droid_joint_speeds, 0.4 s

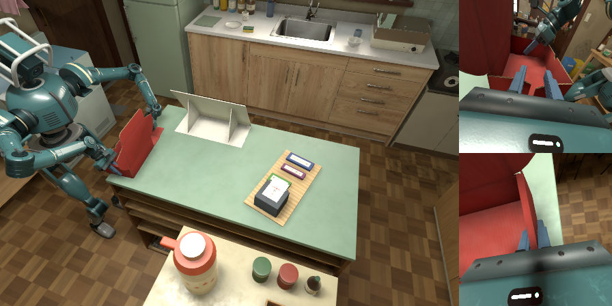R joints 101 27 -123 123 -134 65 -74, 436 -78 886, 54 7 -84, 11 -99 -1, 10. L joints 53 64 -80 100 -14 53 -110, 402 139 935, -1 -99 -14, -100 1 0, 36. Torso joints 386. Base. Camera 1269 -648 1945, -25 62 -74, 93 37 -1

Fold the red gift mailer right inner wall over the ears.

[0.05, 0.02, 0.03, 0.05, 0.05, 0.02, -0.01, 0.92, 0.06, 0.07, 0.02, 0.11, -0.02, -0.03, 0.10, 0.66, 0.000, 0.000, 0.000, 0.000]
